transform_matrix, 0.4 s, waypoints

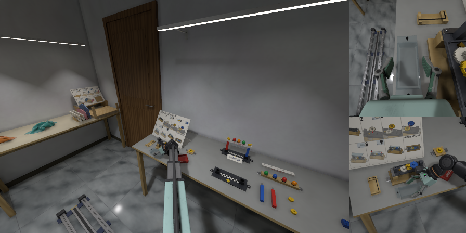R 618 -568 34, 76 -1 -65, -1 -100 0, 70. Camera 5 92 771, 49 -77 -40, -84 -54 0
matrix: 0.649 -0.010 0.761 0.618 -0.004 -1.000 -0.010 -0.568 0.761 0.003 -0.649 0.034; gripper: 0.070

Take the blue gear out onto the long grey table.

matrix: 0.649 -0.010 0.761 0.612 -0.005 -1.000 -0.009 -0.579 0.761 0.003 -0.649 0.104; gripper: 0.030
